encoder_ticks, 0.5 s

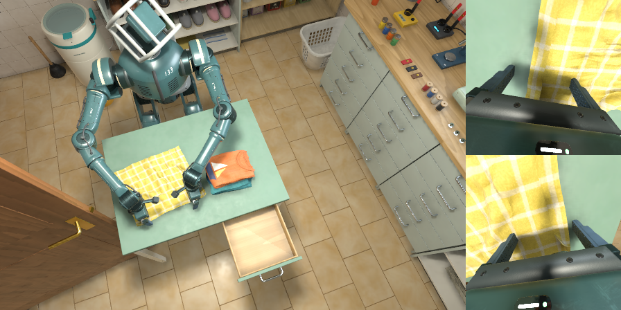R joints 90 23 -106 54 -78 74 -71, 611 -196 816, 2 5 -100, 98 18 3, 110. L joints 91 7 -109 55 -72 66 -38, 590 19 817, 6 -18 -98, -99 -14 -3, 109. Torso joints 317. Base. Camera 1015 108 2184, -39 11 -92, 26 97 0
3075,2313,836,2664,1160,2894,1237,110,3088,2132,805,2671,1225,2797,1610,109,317,0,0,2048

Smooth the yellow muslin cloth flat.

3092,2376,824,2799,1138,2868,1345,110,3097,2159,800,2740,1212,2785,1614,110,317,0,0,2048
